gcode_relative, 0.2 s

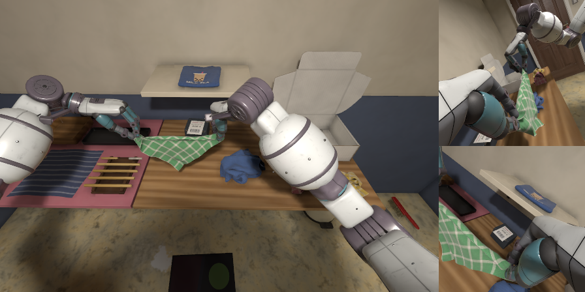R 699 3 1061, 10 10 -99, 95 29 12, 0, tips 20 48 154, 31 62 155, 5 61 155. L 698 303 1064, 1 -39 -92, -27 89 -38, 0, tips 23 -52 153, 30 -71 154, 6 -61 155. Base. Head 0 43. Camera 165 0 1504, 73 0 -68, 0 -100 0

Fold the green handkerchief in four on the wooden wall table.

G4 P0
